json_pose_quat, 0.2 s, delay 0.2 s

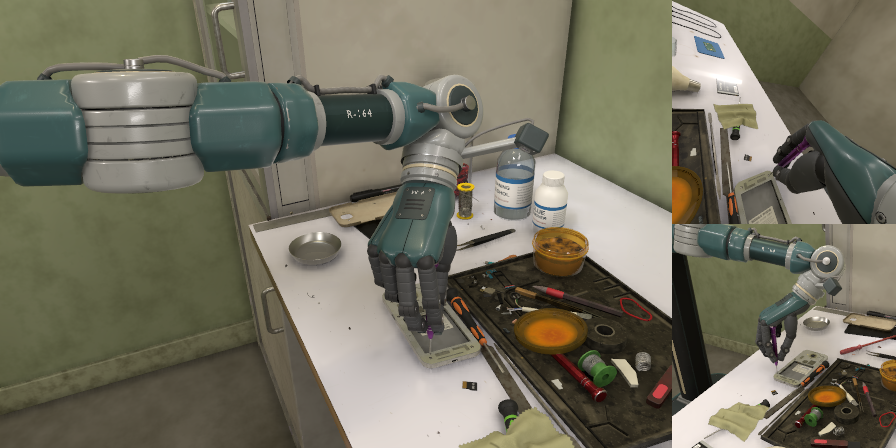R 622 -335 63, -2 -19 -98, -74 -65 14, 2, tips 16 38 124, 24 54 126, 7 56 126, -10 41 61, -21 40 55. Camera 398 -757 447, 26 83 -49, 94 -33 -8
{"arm": {"position": [0.622, -0.335, 0.063], "rotation": [0.090, 0.909, -0.407, 0.031], "gripper": 0.002, "thumb": [0.016, 0.038, 0.124], "index": [0.024, 0.054, 0.126], "middle": [0.007, 0.056, 0.126], "ring": [-0.010, 0.041, 0.061], "little": [-0.021, 0.040, 0.055]}}

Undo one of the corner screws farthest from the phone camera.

{"arm": {"position": [0.623, -0.335, 0.057], "gripper": 0.000, "thumb": [0.015, 0.042, 0.123], "index": [0.024, 0.053, 0.125], "middle": [0.006, 0.053, 0.124]}}
